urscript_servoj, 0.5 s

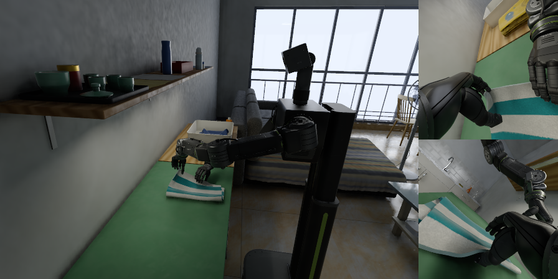R joints 19 27 -33 74 -66 53 86, 495 -66 814, 17 62 -77, 20 74 64, 49, tips 13 9 105, 18 70 105, 3 70 105, -11 70 102, -23 72 92. L joints 75 13 -93 64 79 -43 -6, 612 -36 898, 4 7 -100, -54 84 3, 49, tips 13 -8 105, 18 -70 105, 3 -70 105, -11 -70 102, -23 -72 92. Torso joints 765. Base. Camera 288 1062 1500, 14 -93 -35, -99 -16 2
servoj([0.3347, 0.4635, -0.5714, 1.2933, -1.1436, 0.9280, 1.4982]) # right
rq_move(101) # right
set_thumb([0.013, 0.009, 0.105]) # right
set_index([0.018, 0.070, 0.105]) # right
set_middle([0.003, 0.070, 0.105]) # right
set_ring([-0.011, 0.070, 0.102]) # right
set_little([-0.023, 0.072, 0.092]) # right
servoj([1.3123, 0.2244, -1.6251, 1.1192, 1.3732, -0.7434, -0.1009]) # left
rq_move(100) # left
set_thumb([0.013, -0.008, 0.105]) # left
set_index([0.018, -0.070, 0.105]) # left
set_middle([0.003, -0.070, 0.105]) # left
set_ring([-0.011, -0.070, 0.102]) # left
set_little([-0.023, -0.072, 0.092]) # left
set_torso([0.765])
set_base([0.000, 0.000, 0.0000])

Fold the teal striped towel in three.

servoj([0.1993, 0.5593, -0.5792, 1.5122, -1.1676, 0.8389, 1.5570]) # right
set_thumb([0.013, 0.008, 0.105]) # right
set_index([0.018, 0.070, 0.106]) # right
servoj([1.3119, 0.2236, -1.6248, 1.1174, 1.3739, -0.7434, -0.1022]) # left
rq_move(101) # left
set_thumb([0.013, -0.009, 0.105]) # left
set_index([0.017, -0.069, 0.105]) # left
set_middle([0.004, -0.071, 0.105]) # left
